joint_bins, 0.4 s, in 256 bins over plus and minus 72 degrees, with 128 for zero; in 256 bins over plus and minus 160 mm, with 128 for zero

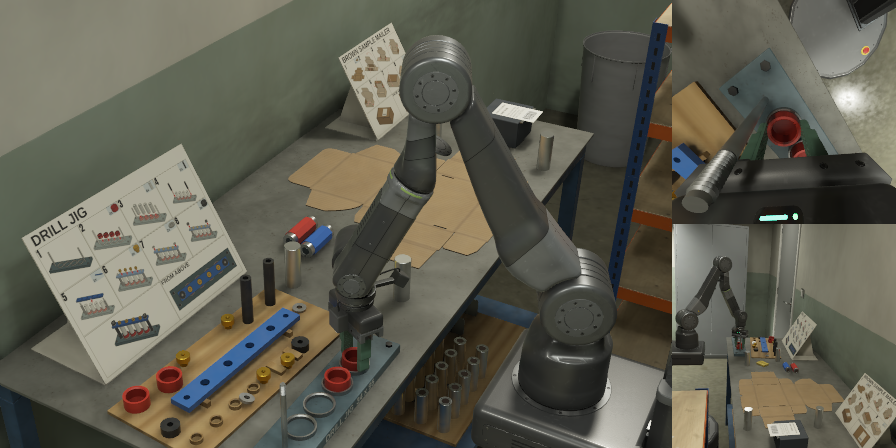R joints -23 40 113 -1 26 -36, 413 81 44, 0 -1 -100, -87 50 -1, 45. Torso joints 490. Base. Camera -214 1256 1147, 42 -74 -53, -87 -49 0

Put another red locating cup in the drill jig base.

128 128 128 129 129 127 127 128 128 128 128
